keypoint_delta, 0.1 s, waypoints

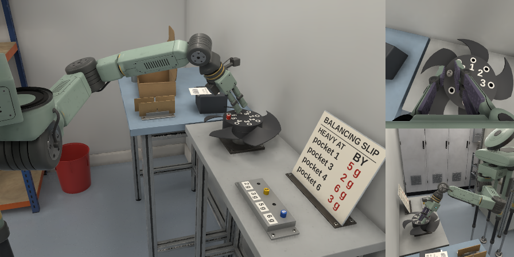R 151 413 991, 53 79 31, 51 0 -86, 20. Camera 535, 1 45 89, 100 -1 0

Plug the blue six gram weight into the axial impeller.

R500490500500500500500500500
